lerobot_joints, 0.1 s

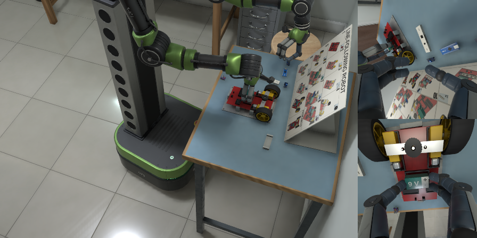R joints -19 9 84 40 -88 99, 488 -8 866, 0 0 -100, 18 -98 0, 43, tips 0 -30 145, 12 30 147, -12 31 147. L joints 11 11 85 9 -86 -123, 540 199 899, -9 -68 -73, 43 63 -64, 27, tips 0 23 129, 12 -22 131, -12 -22 130. Torso joints 726. Base. Camera 863 -981 2059, -36 48 -80, 83 55 -5
{"right_j1.pos": -18.8, "right_j2.pos": 9.4, "right_j3.pos": 84.5, "right_j4.pos": 39.6, "right_j5.pos": -87.6, "right_j6.pos": 98.8, "right_grip.pos": 34, "right_thumb_x.pos": 0.0, "right_thumb_y.pos": -29.6, "right_thumb_z.pos": 144.9, "right_index_x.pos": 11.5, "right_index_y.pos": 30.4, "right_index_z.pos": 146.6, "right_middle_x.pos": -11.5, "right_middle_y.pos": 30.6, "right_middle_z.pos": 146.6, "left_j1.pos": 10.7, "left_j2.pos": 11.2, "left_j3.pos": 85.2, "left_j4.pos": 8.5, "left_j5.pos": -85.5, "left_j6.pos": -123.4, "left_grip.pos": 22, "left_thumb_x.pos": 0.0, "left_thumb_y.pos": 22.5, "left_thumb_z.pos": 129.2, "left_index_x.pos": 11.5, "left_index_y.pos": -21.9, "left_index_z.pos": 130.8, "left_middle_x.pos": -11.5, "left_middle_y.pos": -21.8, "left_middle_z.pos": 130.3, "t1.pos": 726.3, "forward.pos": 0.0, "left.pos": 0.0, "turn_left.pos": 0.0}

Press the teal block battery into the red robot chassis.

{"right_j1.pos": -19.2, "right_j2.pos": 10.1, "right_j3.pos": 83.0, "right_j4.pos": 38.8, "right_j5.pos": -87.4, "right_j6.pos": 99.0, "right_grip.pos": 23, "right_thumb_x.pos": 0.0, "right_thumb_y.pos": -14.6, "right_thumb_z.pos": 140.5, "right_index_x.pos": 11.5, "right_index_y.pos": 16.5, "right_index_z.pos": 143.6, "right_middle_x.pos": -11.5, "right_middle_y.pos": 16.6, "right_middle_z.pos": 143.6, "left_j1.pos": 10.7, "left_j2.pos": 11.2, "left_j3.pos": 85.1, "left_j4.pos": 8.7, "left_j5.pos": -85.4, "left_j6.pos": -123.5, "left_grip.pos": 22, "left_thumb_x.pos": 0.0, "left_thumb_y.pos": 22.8, "left_thumb_z.pos": 129.3, "left_index_x.pos": 11.5, "left_index_y.pos": -22.5, "left_index_z.pos": 130.8, "left_middle_x.pos": -11.5, "left_middle_y.pos": -22.1, "left_middle_z.pos": 130.4, "t1.pos": 726.3, "forward.pos": 0.0, "left.pos": 0.0, "turn_left.pos": 0.0}
